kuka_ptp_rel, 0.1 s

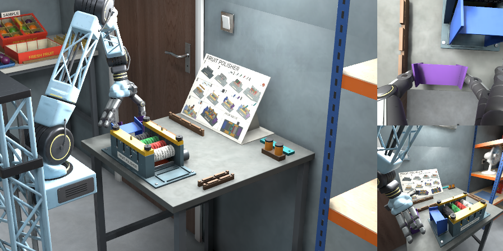R joints -15 30 25 108 -29 59 -121, 567 275 60, -1 -28 -96, -100 3 0, 108, tips 0 -69 176, 30 123 159, 0 62 178, -30 121 161. Torso joints 386. Base. Camera -761 -1801 1104, 57 72 -40, 78 -62 0

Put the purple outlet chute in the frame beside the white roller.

PTP_REL {A1 0.10, A2 -0.30, A3 0.12, A4 -0.09, A5 0.19, A6 0.34, A7 -0.20}
GRIP(91.9)
SET_index({index_x 0.0, index_y -3.1, index_z 2.0})
SET_ring({ring_x 0.0, ring_y -3.2, ring_z 1.9})
